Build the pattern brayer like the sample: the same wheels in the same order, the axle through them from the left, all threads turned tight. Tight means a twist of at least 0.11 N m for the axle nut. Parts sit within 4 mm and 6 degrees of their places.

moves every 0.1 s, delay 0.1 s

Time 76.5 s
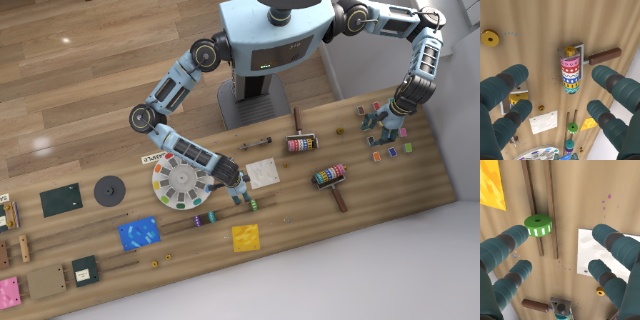C583 R500759252525593474478531592054t519465631i519536632m481535631r481464631e425718311 L617738302484591461527465410054t519535631i519465631m481465631r481535631e654715390

R441507461498498500500e490492509
R447514465e494495506
R455519471
R467520478
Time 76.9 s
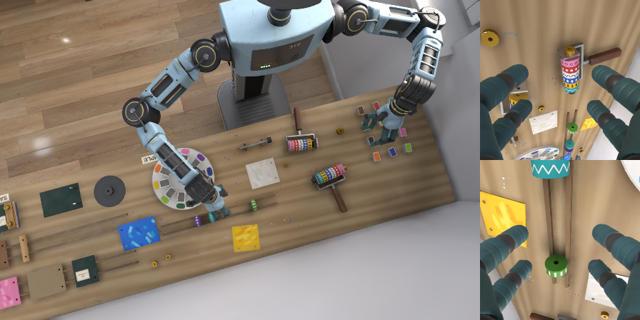C583 R481761239525593474476532591054t519465631i519536632m481535631r481464631e421716314 L617738302484591461526465410054t519535631i519465631m481465631r481535631e654715390

R477518485
R487512492
hold
hold
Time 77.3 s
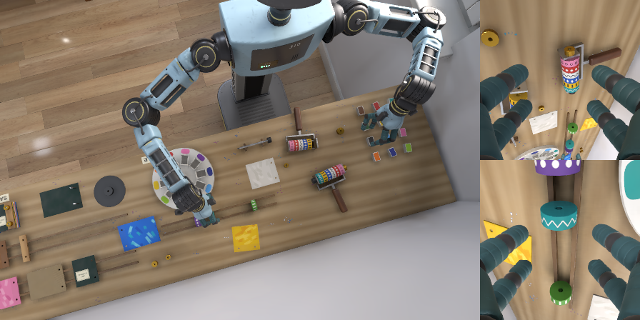C583 R472767233525593474475533591054t519465631i519536632m481535631r481464631e421716314 L617738302484591461526465410054t519535631i519465631m481465631r481535631e654715390

hold
hold
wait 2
R501499502
hold
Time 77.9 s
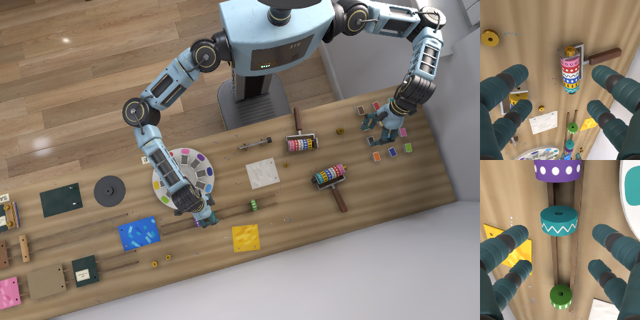C583 R472768232525593473475533591054t519465631i519536632m481535631r481464631e421717314 L617738302484591461526466410054t519535631i519465631m481465631r481535631e654715390

hold
hold
R502505499
R504510497500499500500
R506516496
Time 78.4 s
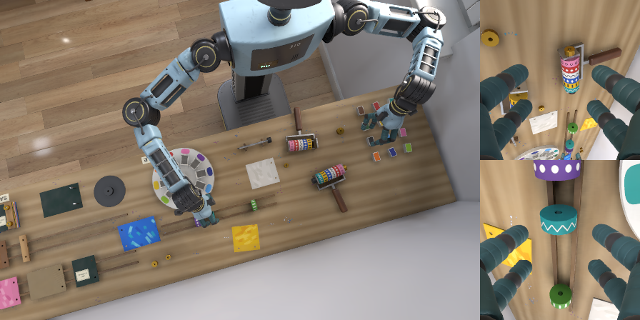C583 R472768233525593473475533591054t519465631i519536632m481535631r481464631e421717314 L617738302484591461526465410054t519535631i519465631m481465631r481535631e654715390

R507518495
R507520495
R508520495
R507519495
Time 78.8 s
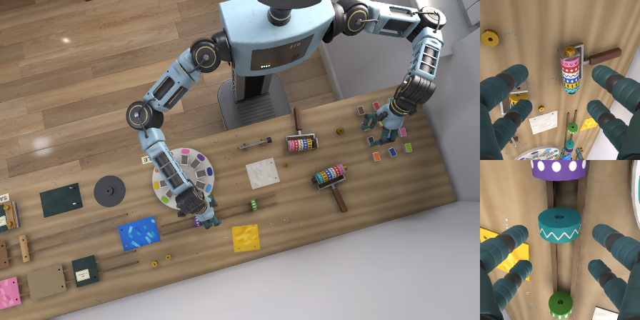C583 R474774231525593474475533591054t519465631i519536632m481535631r481464631e423719313 L617738302484591461526466410054t519535631i519465631m481465631r481535631e654715390

R506516496
R504511497
hold
hold
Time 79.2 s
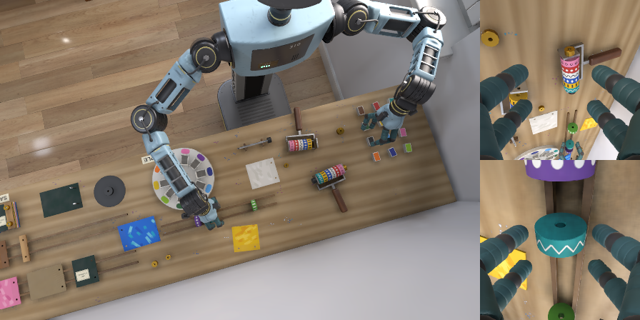C583 R476780229525593474475533591054t519465631i519536632m481535631r481464631e426722311 L617738302484591461526466410054t519535631i519465631m481465631r481535631e654715390

hold
hold
Rt500505500i500495499m500495500r500505500
hold
Rt500505500i500495500m500495500r500505500
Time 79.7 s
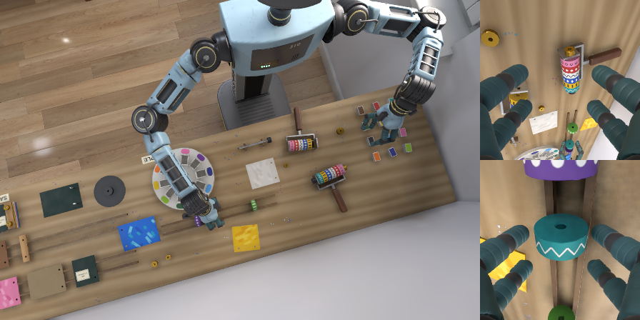C583 R477780229525593474475533591048t519468631i519533631m481532631r481467631e426722311 L617738302484591461526466410054t519535631i519465631m481465631r481535631e654715390

Rt500505500i500495500m500495500r500505500
Rt500501500i500499500m500499500r500502500
Rt500505499i500492499m500492499r500508499
Rt500511497i500483496m500484496r500516496
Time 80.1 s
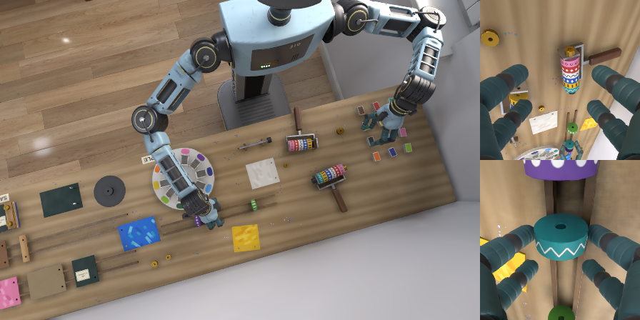C583 R477780229525593474475533591043t519471631i519530631m481529631r481471631e426722311 L617738302484591461526466410054t519535631i519465631m481465631r481535631e654715390

Rt500516496i500476493m500477493r500524493
Rt500513496i500480494m500485495r500516494
Rt500511498i500483496m500495499r500505499
Rt500508499i500487498m500505503r500494503
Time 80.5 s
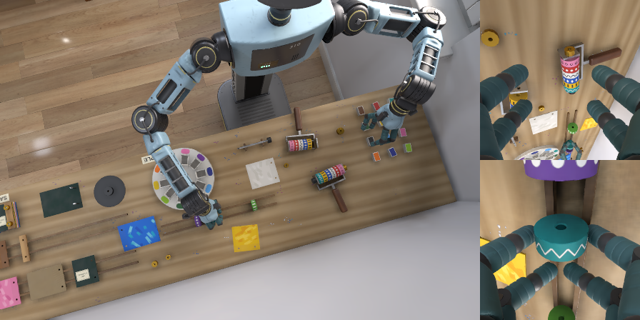C583 R477780229525593474475533591038t519474630i519528631m481510626r481491626e426722311 L617738302484591461526466410054t519535631i519465631m481465631r481535631e654715390

Rt500506499i500490498m500509504r500490504
R499495501t500504499i500492498m500509503r500490503
R499486501t500503500i500493499m500508502r500492502
R502474503t500503500i500494499m500506501r500494501
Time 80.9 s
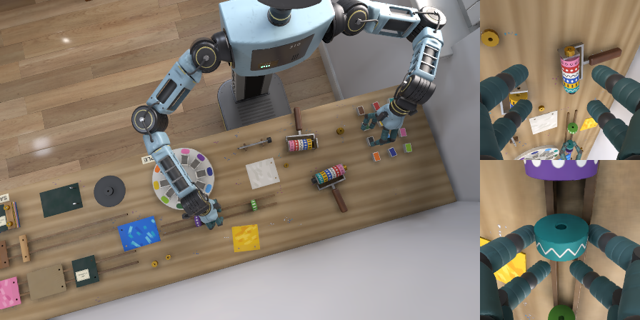C583 R476779229525593474475533591039t519473631i519529631m481518629r481482629e426722311 L617738302484591461526466410054t519535631i519465631m481465631r481535631e654715390

R506463506t500503500i500495499m500505501r500496501
R517457513i500496500m500504501r500497501
R529455521501501500500t500503500r500497501
R541462530t500502499i500496499
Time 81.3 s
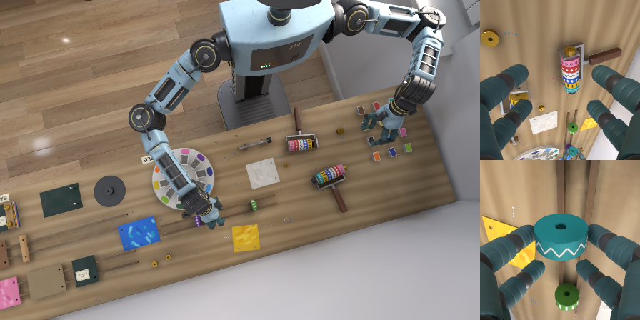C583 R479768231525593473475533591040t519473631i519529631m481524631r481477631e425719311 L617738302484591461526466410054t519535631i519465631m481465631r481535631e654715390

R550472537501502500500i500496499m500502500
R556483541501503500500
R559491543502503500500t500502500r500499500
R560496544
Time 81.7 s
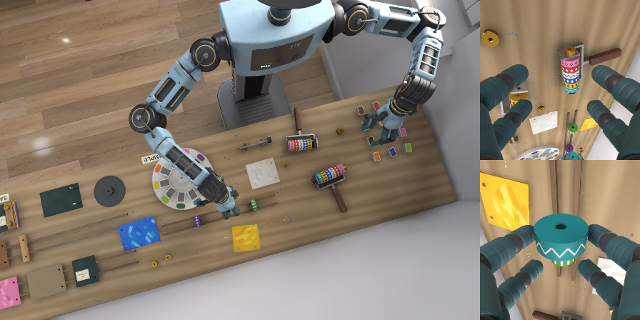C583 R495760242524593473477532592040t519473631i519529631m481525631r481475631e426718310 L617738302484591461526466410054t519535631i519465631m481465631r481535631e654715390

R560498544502502500500
R560499544502503499500
R560499544e532509480
R560499544501503499500i500497500
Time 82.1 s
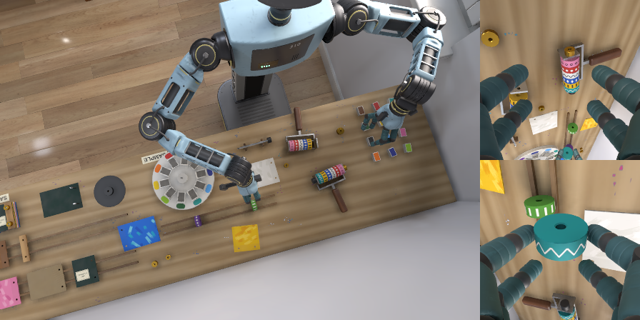C583 R514759255523594474480530593041t519473631i519529631m481526631r481475631e433721305 L617738302484591461526466410054t519535631i519465631m481465631r481535631e654715390

R560499545501503500500
R559499544502503500500
R559499544
R559499544502502500500
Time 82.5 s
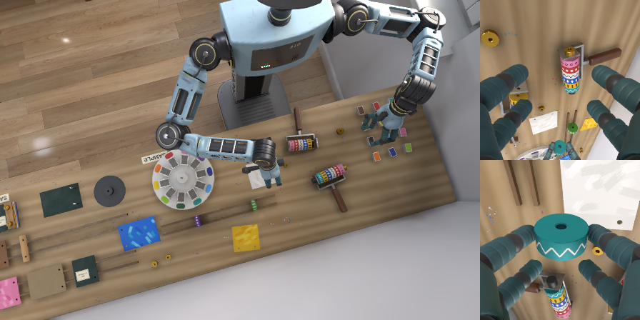C583 R533759269522594475483529594041t519473631i519530632m481526631r481475631e445724298 L617738302484591461527466410054t519535631i519465631m481465631r481535631e654715390

R559499544501503500500
R560499544501503500500
R559499544501503500500
R559500544
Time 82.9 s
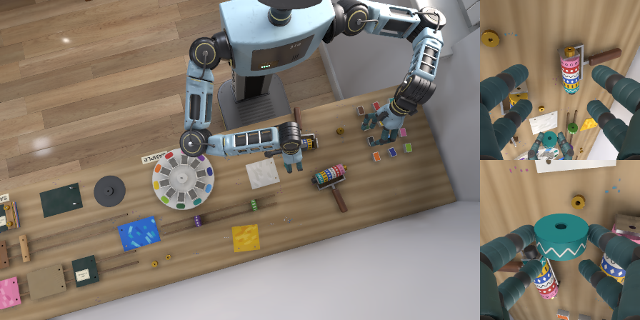C583 R552759283521595476486528595041t519473631i519530632m481526631r481475631e464727294 L617738302484591461527466410054t519535631i519465631m481465631r481535631e654715390

R558503544501502499500
R555507542501502499500
R549512537
R539514530
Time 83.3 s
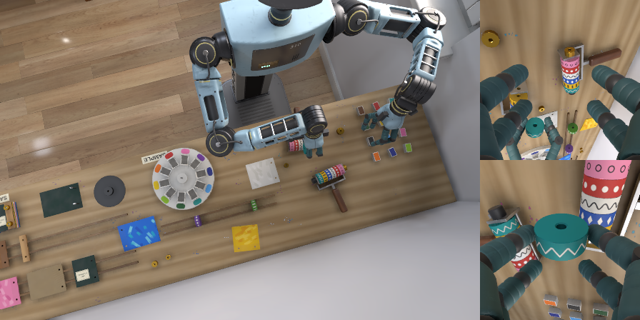C583 R572761297520595476489526596041t519473631i519530632m481526631r481475631e489728296 L617738303484591461527466410054t519535631i519465631m481465631r481535631e654715390

R529515522
R518512515
hold
hold
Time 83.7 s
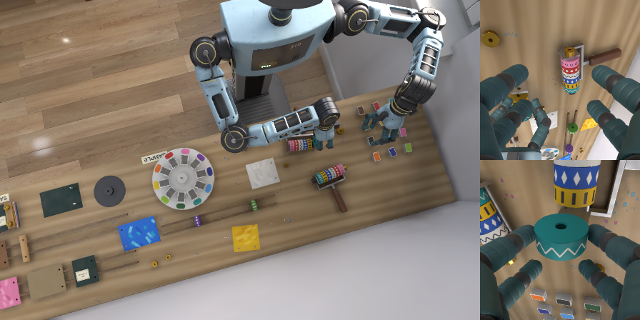C583 R580765303520595476489526596041t519473631i519530632m481526631r481475631e496729298 L617738303484591461527466410054t519535631i519465631m481465631r481535631e654715390

hold
hold
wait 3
R497499500
hold
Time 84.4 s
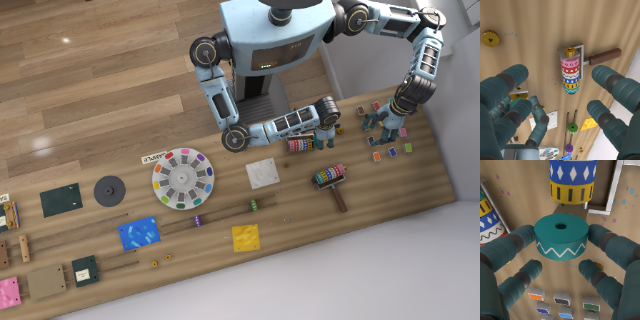C583 R581766303520595476489526596041t519473631i519530632m481526631r481475631e496729299 L617738303484591461527466410054t519535631i519465631m481465631r481535631e654715390

hold
hold
hold
R499505500500501500500
R499510499
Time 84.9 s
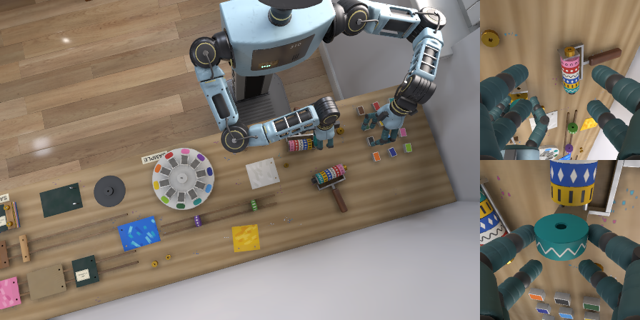C583 R580765303520595476489526596041t519473631i519530632m481526631r481475631e496729299 L617738303484591461527466410054t519535631i519465631m481465631r481535631e654715390

R498511498
R497509499
R497507499
R497507500
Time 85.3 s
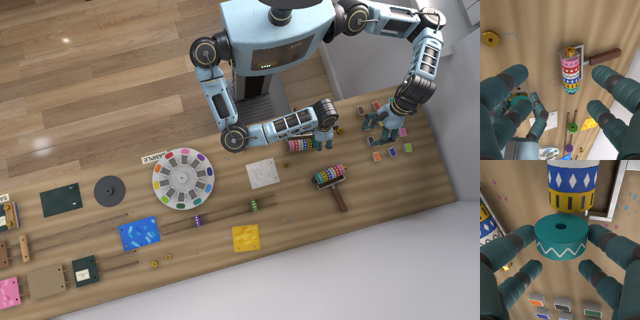C583 R580769303520595476490526596041t519473631i519530632m481526631r481475631e496730299 L617738302484591461527466410054t519535631i519465631m481465631r481535631e654715390

R498509500
R498512501
R498515501
R499516501
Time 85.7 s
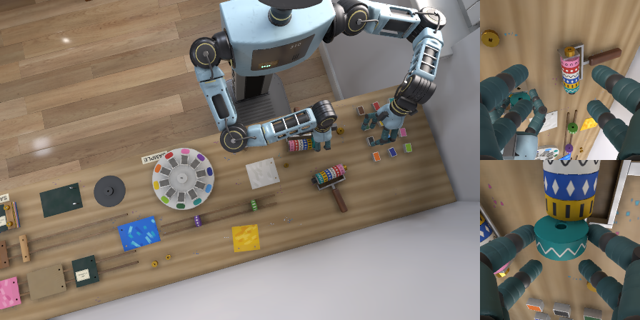C583 R580772302520595476490526596041t519473631i519530632m481526631r481475631e495731299 L617738303484591461527466410054t519535631i519465631m481465631r481535631e654715390

R499517501
R499516501
R499511501
hold
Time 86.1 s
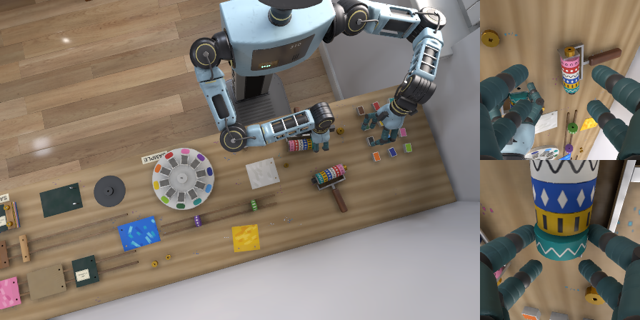C583 R580778303520595476490526596041t519473631i519530632m481526631r481475631e494733300 L617738303484591461527466410054t519535631i519465631m481465631r481535631e654715390

hold
hold
hold
Rt500501500i500498500 L499492501
Rt500501500i500501500 L499486501
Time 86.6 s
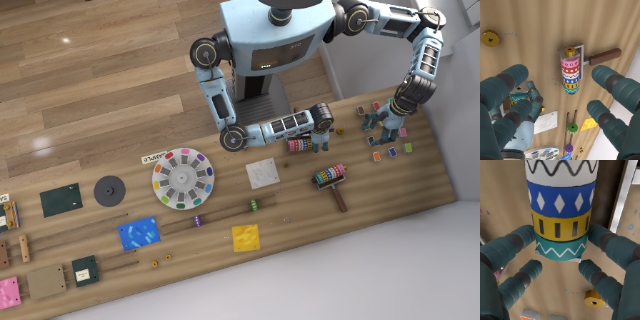C583 R580778303520595476490526596041t519473631i519530632m481526631r481475631e494734300 L617738303484591461527466410054t519535631i519465631m481465631r481535631e654715390

Rt500498500i500502500m500502500r500498500 L499481501
R499498501t500495500i500504500m500505500r500495500 L498481501
R499492501t500491500i500507500m500508500r500491500 L498485501
R498483501t500494500i500504500m500507500r500492500
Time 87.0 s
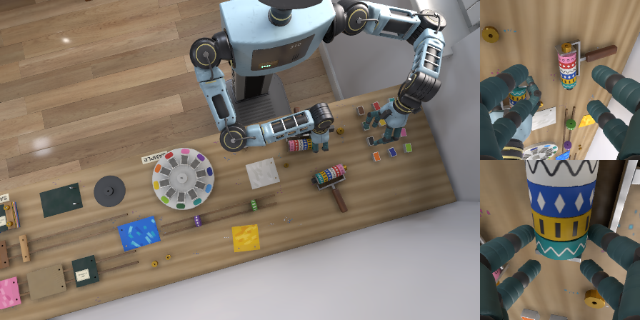C583 R580778303520595476490526596046t519470631i519532632m481528631r481472631e494734300 L617733303484591461526465410054t519535631i519465631m481465631r481535631e654715388

R496469503i500502499m500505500
R495457505m500503500
R495445505
R496437504e509469491
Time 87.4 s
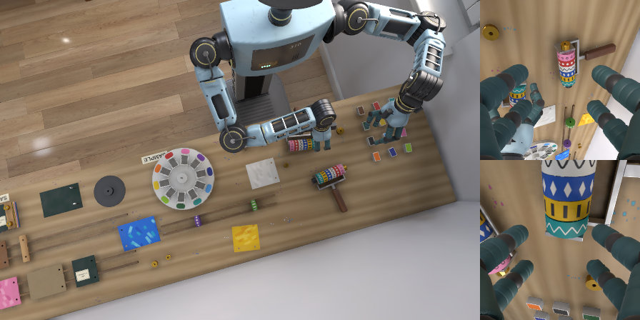C583 R579769303520595476490526596054t519465631i519535631m481534631r481466631e494731299 L617731303484591461527466410054t519535631i519465631m481465631r481535631e653715387

R498431503e510453488
R498430502e509439487
R498434501e506433489
R498440501e503438493
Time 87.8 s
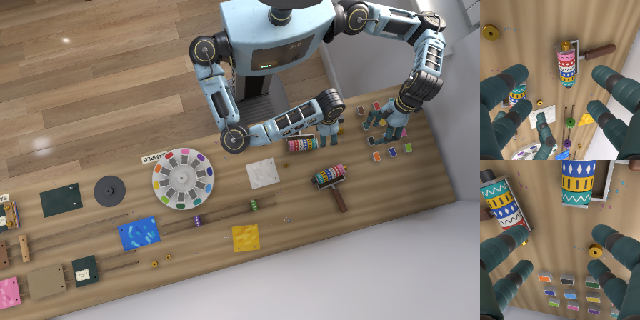C583 R578748304520595476490527596054t519465631i519535631m481535631r481466631e497719295 L617731303484591461527465410054t519535631i519465631m481465631r481535631e653715387

R498452501e502453498
R499465501e501464500
R499479501
hold
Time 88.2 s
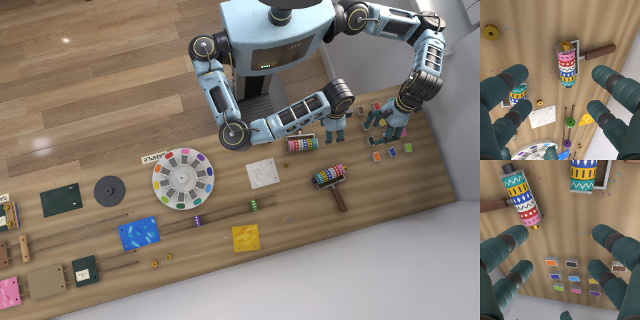C583 R578733304520595476490526596054t519465631i519535631m481535631r481465631e497702294 L617731303484591461527465410054t519535631i519465631m481465631r481535631e653715387

hold
hold
hold
B500499500
B500490500
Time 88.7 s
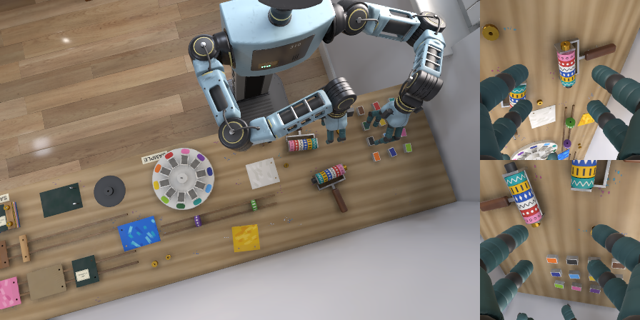C583 R578731304520595476490526596054t519465631i519535631m481535631r481465631e497699294 L617731303484591461527466410054t519535631i519465631m481465631r481535631e653716387

B500475499
B501462498
B501459498
B501466498
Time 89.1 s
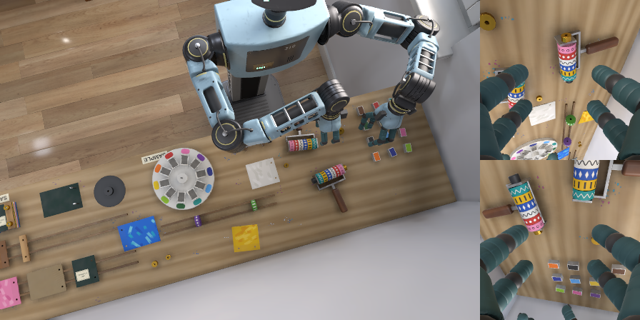C583 R571731302520595476490526596054t519465631i519535631m481535631r481465631e488699291 L610732300484590461527466410054t519535631i519465631m481465631r481535631e645716383

B500482499
hold
L509502504
hold
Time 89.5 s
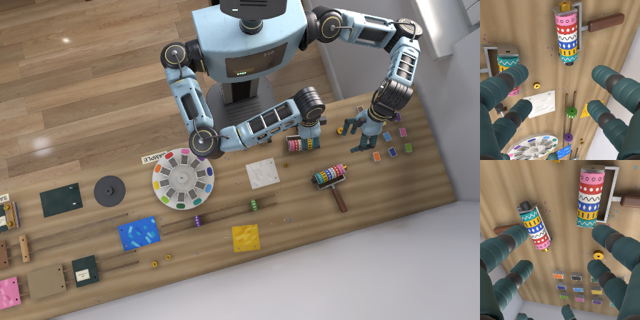C583 R559731298521595476490526596054t519465631i519535631m481535631r481465631e479699289 L598731296485591461526465410054t519535631i519465631m481465631r481535631e636715381

hold
R493499498
hold
hold
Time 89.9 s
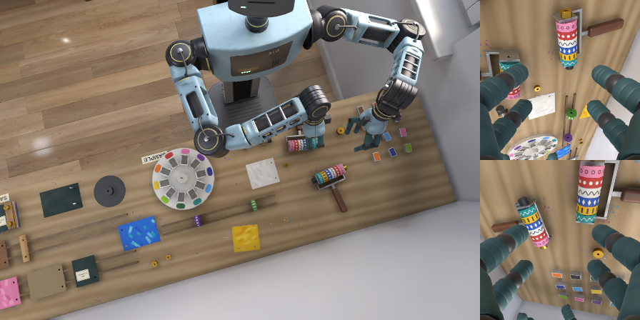C583 R561731298520595476490526596054t519465631i519535631m481535631r481465631e479699289 L599731297484591461526466410054t519535631i519465631m481465631r481535631e636716380

hold
hold
hold
hold
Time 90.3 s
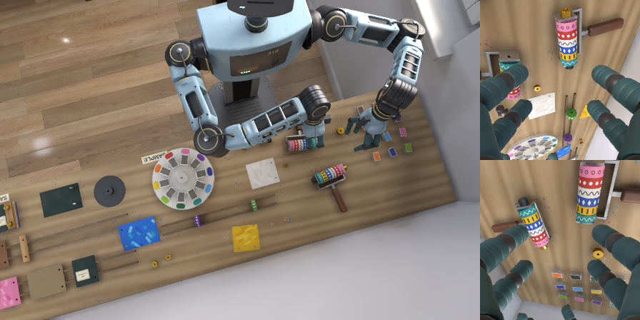C583 R561731299520595476490526596054t519465631i519535631m481535631r481465631e479699289 L600731297484591461526466410054t519535631i519465631m481465631r481535631e636716381

R498501501 L498500501
R499506501e501506500 L499505501e500506500
R499513501e501514500 L500513501e500514500
R499522501e500522500 L499523501e500522500
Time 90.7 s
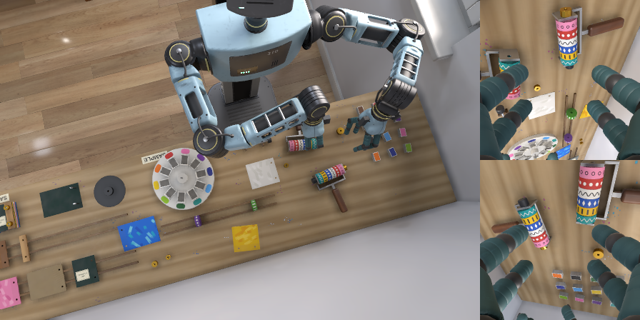C583 R561732298520595476490526596054t519465631i519535631m481535631r481465631e479699289 L600732297484591461526465410054t519535631i519465631m481465631r481535631e636716381

R499530500e500529500 L499531501e500528502
R499534500e500532500 L498534501e500530502
R499532501e500531500 L499532501e500530501
R498531501e500531500 L499531501e500531500
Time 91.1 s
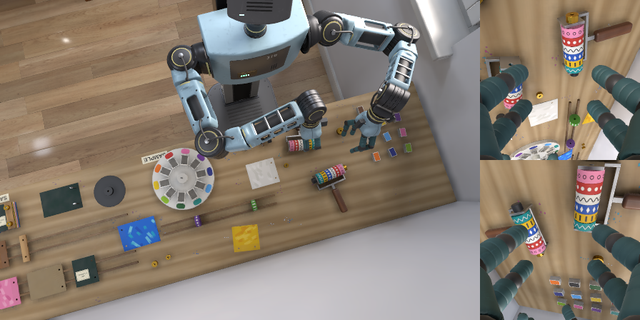C583 R561740298520595476490526596054t519465631i519535631m481535631r481465631e479707289 L600740297484591461526466410054t519535631i519465631m481465631r481535631e636723382

R498529501e500530500 L499529501e500531499
R498530501e500531500 L499530501e500532499
R499529501e501531500 L499528500e500532498
R499524501e502528501 L499523500e499532495
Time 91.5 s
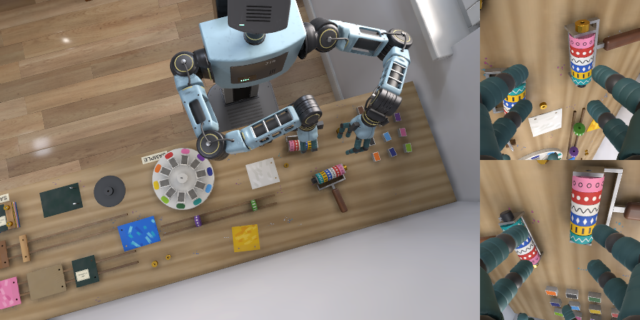C583 R561750298520595476490526596054t519465631i519535631m481535631r481465631e479717289 L600750297484591461526465410054t519535631i519465631m481465631r481535631e636733382

R499515501e502520501 L498515500e499523495
L498507501e500513497
hold
hold
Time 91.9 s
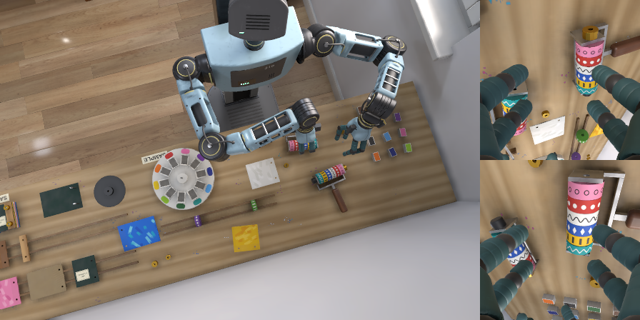C583 R561756298520595476490526596054t519465631i519535631m481535631r481465631e479724289 L600756297484591461526465410054t519535631i519465631m481465631r481535631e636741381

hold
hold
R492501495498498501500t500505499i500495500m500495500r500505500 L491500501501500499500t500495500i500505500m500505500r500495500
R485501490497496503500 L482500503501499498500
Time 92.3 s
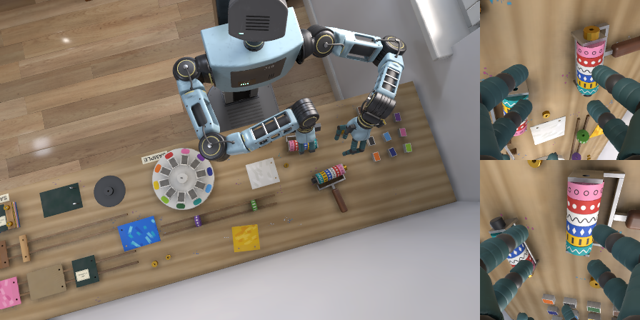C583 R561757299520595476490526596054t519465631i519535631m481535631r481466631e480725289 L600757297484591461526466410053t519535631i519465631m481465631r481535631e636741381

R473501481494493505500t500505500i500495500r500505500e477493493 L468501505502499497500i500505500m500505500
R463500473492491507500t500505500i500495500m500495500r500505500e467484492 L455501506503499496500t500495500i500505500m500505500r500495500
R453500465490488510500i500495500e457483491 L443501508504499495500t500499500i500503500m500503500r500497500e488509453
R446500461489486511500t500504499i500494499m500494499r500507499 L435501509505498494500t500492498i500514497m500514497r500487497e485500444
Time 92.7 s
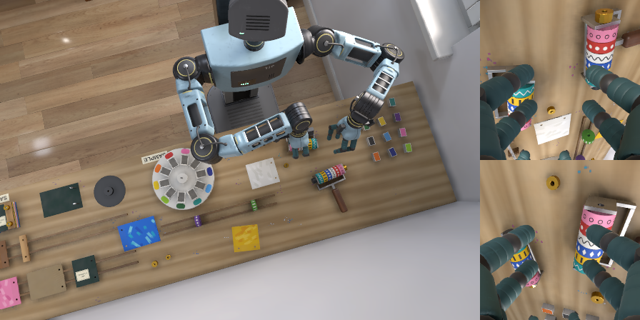C583 R553757292517594471481532593042t519472631i519530631m481529631r481471631e473723287 L590757298487592463526467409042t519529631i519471631m481471631r481529631e635743375

R442501458489485512500t500501500i500498500m500498500r500502500 L430502510506498494500t500496500i500506499m500506499r500494499e482488440
R441501457488485513500t500505499i500492498m500492498r500508498 L429502511506498494500t500488497i500517495m500517495r500483495e479477439
R441501457488485513500t500500501i500500501m500501501r500499501 L428502511506498494500t500502501i500496501m500495501r500504501e473467438
R441501457487485513500 L429502512506498493500i500494502r500506502e466460438
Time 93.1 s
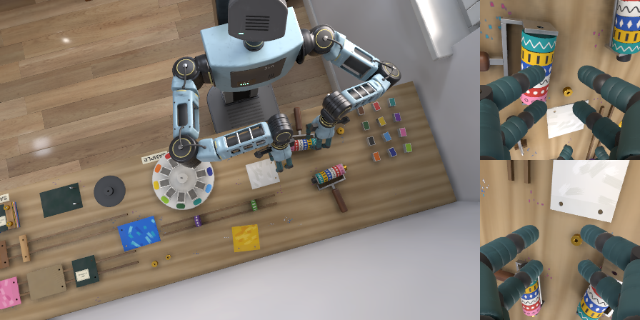C583 R535757278511592462462539584032t519476630i519524630m481524630r481477630e457720285 L568758301494595468526471408022t519520629i519482629m481483629r481518628e630741357

R441501457487485513500r500496501 L428503512506498493500
R440501457487485513500t500499500i500502500 L428505511506498494500t500503501e453450446
R440501457487485512500 L429509511506498495500e448446454
R441501457487484512500 L433514511505498495500e447450462
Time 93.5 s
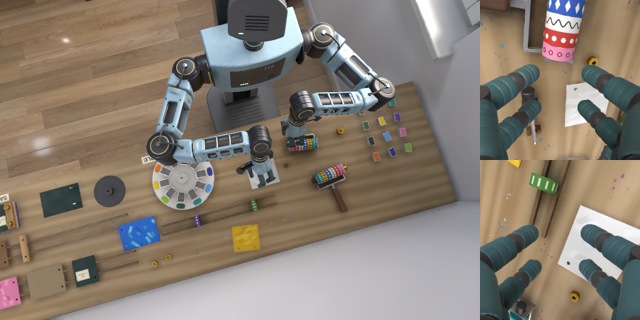C583 R516758264506587451443544570036t519474631i519526631m481526631r481474631e440720286 L546759304502597474526475407035t519526631i519474631m481474631r481525631e618730337

R441501457487484513500 L442521510r500501500
R441501457487484513500 L453526508
R442501457487485513500 L466526506
R442501457487485513500 L476521505
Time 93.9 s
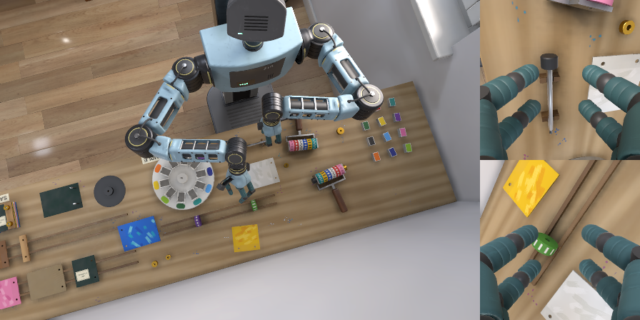C583 R497758249505580440427544552037t519474631i519526631m481527631r481473631e422721293 L528766307507597478527477406036t519527631i519474631m481474631r481526631e601718325

R442501457487485513500 L486513504
R441501457487485513500
R441501457487485512500
R442501457487484512500
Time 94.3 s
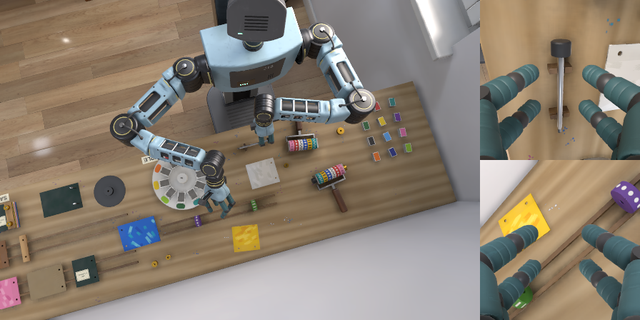C583 R479759235505572431414539533037t519474631i519527631m481527631r481473631e408724303 L523770308507597478527477406036t519527631i519474631m481474631r481526631e596719322

R442501457487484512500 L501500501
R441501457486484512500
R441501456486485512500
R441501456486485512500
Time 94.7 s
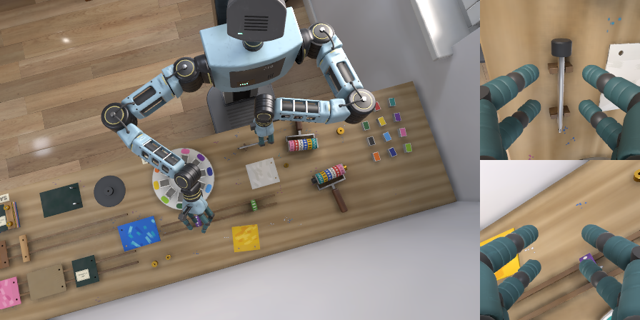C583 R461759220510563423405530512037t519474631i519527631m481527631r481473631e399727313 L523770308506597478527477406036t519527631i519474631m481474631r481526631e596720322

R441501456486485513500
R441501456487484513500
R441501456487484512500
R441503456487485511500
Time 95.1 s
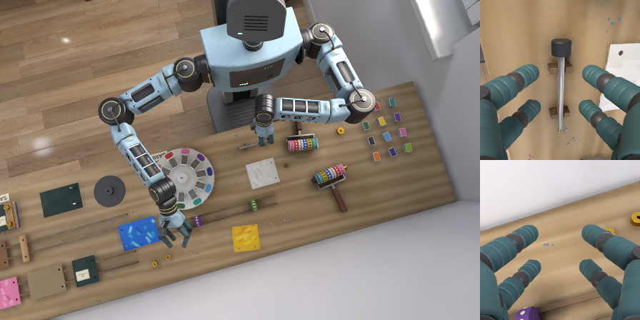C583 R442760206516553417402517492037t519474631i519527631m481527631r481473631e396729318 L523770308506597478527477406036t519527631i519474631m481474631r481526631e596720322

R442507457487486510500
R443511458488488510500
R450518462490492507500
R458524468493496505500
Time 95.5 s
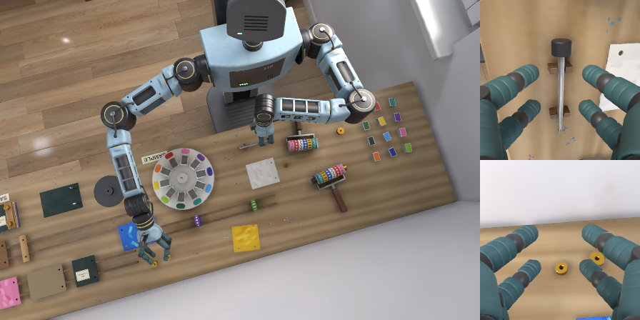C583 R424763192524546414403504475037t519474631i519527631m481527631r481473631e397730316 L523770308506597478527477406036t519527631i519474631m481474631r481526631e596720322

R470525477
R480522484
R490514491
R497508496499500499500
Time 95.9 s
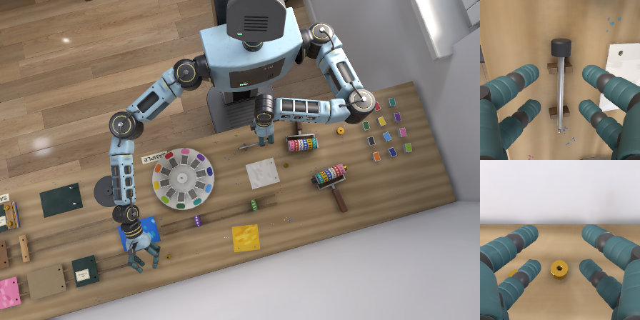C583 R414770185525543413404500472037t519474631i519527631m481527631r481473631e402735309 L523770307506597478527477406036t519527631i519474631m481474631r481526631e596720322

hold
R501500501
hold
hold
